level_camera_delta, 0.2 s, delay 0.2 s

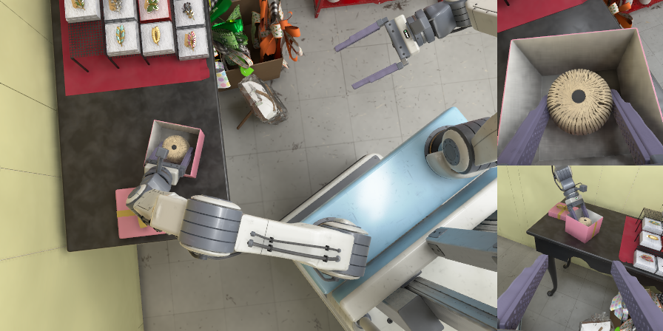R 216 843 308, -83 43 -35, -41 -5 91, 80. L -206 1081 159, 13 78 62, 98 0 -20, 69. Camera 1126, -1 99 10, 100 1 0

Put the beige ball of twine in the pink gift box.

R500500500 L500500500500500500511
